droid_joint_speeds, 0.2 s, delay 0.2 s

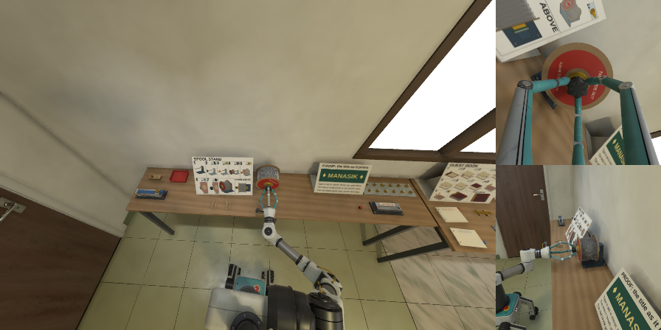R joints 17 28 -59 92 -74 -49 162, 641 -51 897, 100 9 0, 7 -81 57, 39, tips 0 -26 199, 20 12 199, -24 13 199. Torso joints 388. Base. Camera 67 7 1906, 60 9 -79, 14 -99 0

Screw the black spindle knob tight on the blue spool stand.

[0.02, 0.02, -0.02, -0.02, -0.01, 0.01, -0.12, 0.76, 0.000, -0.047, 0.010, 0.051, 0.021, 0.014, -0.045, 0.033, 0.015, 0.000, 0.000, 0.000, 0.00]
